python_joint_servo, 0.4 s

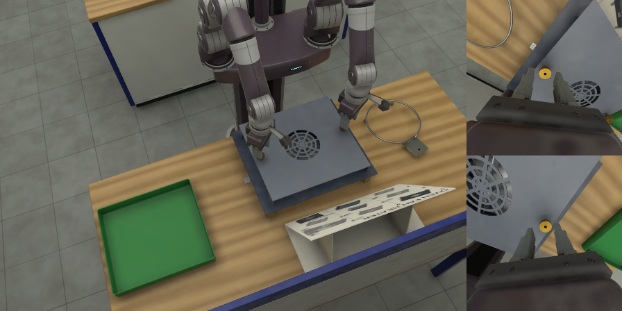R joints -9 22 15 103 0 40 141, 438 -131 183, -1 0 -100, 75 -67 0, 40. L joints -3 15 18 111 0 36 -141, 405 171 182, 0 0 -100, 59 -81 0, 40. Torso joints 736. Base. Camera 1086 -286 1277, -51 5 -86, 22 97 -7
right.servo_j([-0.155, 0.378, 0.270, 1.796, -0.004, 0.704, 2.456])
right.gripper.move(0.040)
left.servo_j([-0.054, 0.267, 0.313, 1.939, -0.002, 0.621, -2.455])
left.gripper.move(0.040)
torso.move(0.736)
base.move(0.000, 0.000, 0.000)

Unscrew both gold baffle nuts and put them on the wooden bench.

right.servo_j([-0.155, 0.384, 0.274, 1.794, -0.004, 0.696, 2.456])
left.servo_j([-0.057, 0.276, 0.319, 1.937, -0.002, 0.612, -2.452])
